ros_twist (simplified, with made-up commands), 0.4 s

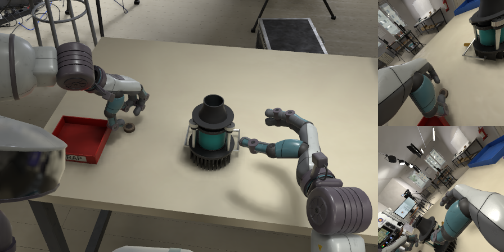R 623 -345 157, 56 81 -18, 82 -57 1, 84, tips 21 6 154, 30 110 155, 6 110 155. L 770 -12 38, 0 0 -100, -84 54 0, 23, tips 24 -28 133, 25 -89 135, 8 -55 93. Base. Camera -40 -234 746, 75 5 -66, 7 -100 0

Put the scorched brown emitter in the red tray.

right_twist: {linear: {x: 0.000, y: 0.000, z: 0.000}, angular: {x: 0.00, y: 0.00, z: 0.00}}
right_gripper: {position: 0.084}
right_thumb: {thumb_x: 0.000, thumb_y: 0.000, thumb_z: 0.000}
right_index: {index_x: 0.000, index_y: 0.000, index_z: 0.000}
right_middle: {middle_x: 0.000, middle_y: 0.000, middle_z: 0.000}
left_twist: {linear: {x: 0.014, y: 0.011, z: -0.073}, angular: {x: 0.00, y: 0.00, z: 0.00}}
left_gripper: {position: 0.017}
left_thumb: {thumb_x: 0.000, thumb_y: -0.013, thumb_z: 0.000}
left_index: {index_x: 0.000, index_y: 0.013, index_z: 0.000}
left_middle: {middle_x: 0.000, middle_y: 0.000, middle_z: 0.000}
cmd_vel: {linear: {x: 0.000, y: 0.000}, angular: {z: 0.000}}
